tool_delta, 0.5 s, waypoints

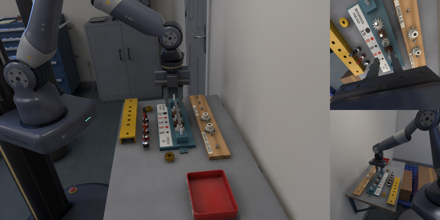R 3 394 730, -1 100 0, 100 1 -5, 34. Base. Camera 502, -3 50 87, 100 7 0

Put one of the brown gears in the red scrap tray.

R496514567499500501500 B500500500
